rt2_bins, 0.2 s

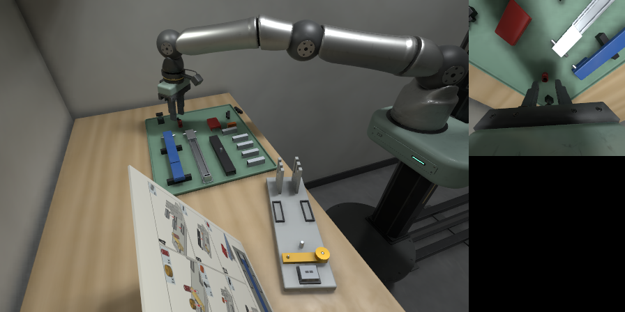R 723 -329 57, 7 -7 -99, 70 71 0, 33. Camera 801 447 469, -26 -74 -62, -94 35 -2

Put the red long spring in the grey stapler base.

0 126 127 121 128 128 126 178
